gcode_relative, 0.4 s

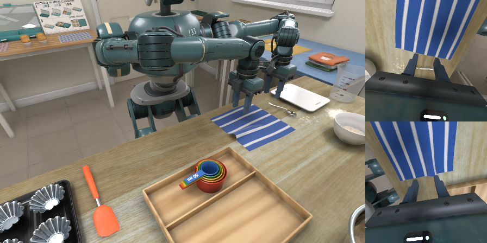R 332 153 118, 1 0 -100, 99 14 0, 40. L 306 325 122, 1 0 -100, -99 -12 -1, 40. Base. Camera 822 -298 528, -73 33 -60, 42 91 -1

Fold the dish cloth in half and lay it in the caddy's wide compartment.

T1 G91 G1 X-1.1 Y0.4 Z-16.0
T2 G91 G1 X-0.1 Y-0.1 Z-16.9
